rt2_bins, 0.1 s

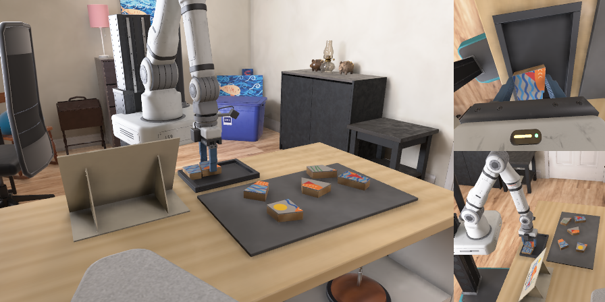R 384 -29 817, 0 0 -100, 97 -23 0, 64. Base. Camera 1161 -562 1179, -75 58 -33, 62 78 -3

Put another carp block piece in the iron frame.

0 127 128 127 128 128 128 115 128 128 128
